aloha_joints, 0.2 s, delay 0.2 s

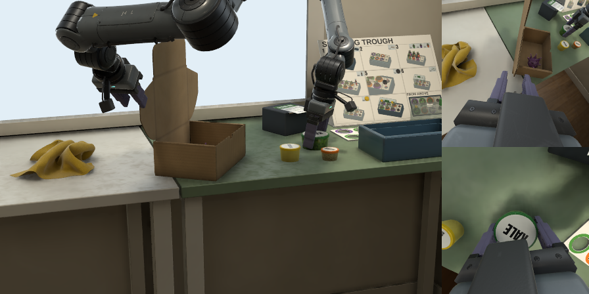R joints 18 56 -119 112 31 -56 90, 77 -262 22, 20 -4 -98, -17 -99 1, 80. L joints 16 43 -23 88 -79 5 9, 416 203 215, -2 -77 -64, -100 2 0, 34. Torso joints 753. Base. Camera -260 1592 521, 31 -91 -27, -95 -31 -2
[0.288, 0.754, -0.395, 1.540, -1.378, 0.084, 0.162, 0.37, 0.319, 0.978, -2.077, 1.951, 0.541, -0.977, 1.575, 0.85, 0.753, 0.000, 0.000, 0.000]

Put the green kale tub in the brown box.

[0.288, 0.754, -0.395, 1.540, -1.378, 0.083, 0.162, 0.37, 0.329, 1.019, -2.095, 2.036, 0.605, -1.006, 1.501, 0.75, 0.753, 0.000, 0.000, 0.000]
